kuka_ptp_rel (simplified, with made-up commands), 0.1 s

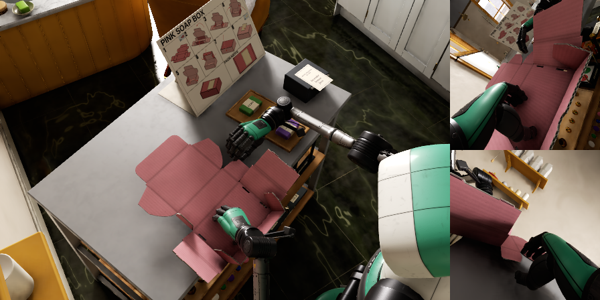R joints 60 23 -19 33 115 -87 -101, 625 -183 785, 15 72 -68, 13 67 73, 39, tips 15 20 124, 21 74 126, 4 74 126, -12 74 122, -28 76 109. L joints 30 27 -44 118 8 -66 20, 503 24 761, 28 3 -96, -82 53 -22, 58, tips 14 -10 125, 22 -83 125, 4 -83 125, -12 -83 122, -27 -85 109. Torso joints 179. Base. Camera 173 475 1904, 36 -47 -81, -80 -60 -1

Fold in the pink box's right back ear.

R: PTP_REL {A1 -1.14, A2 -0.66, A3 0.03, A4 2.42, A5 -0.33, A6 1.62, A7 1.10}
R: GRIP(39.1)
L: PTP_REL {A1 -0.16, A2 0.11, A3 0.06, A4 0.08, A5 -0.06, A6 0.42, A7 0.07}
L: GRIP(55.3)
L: SET_thumb({thumb_x -0.9, thumb_y 1.1, thumb_z -0.6})
L: SET_index({index_x -0.1, index_y 2.1, index_z -1.0})
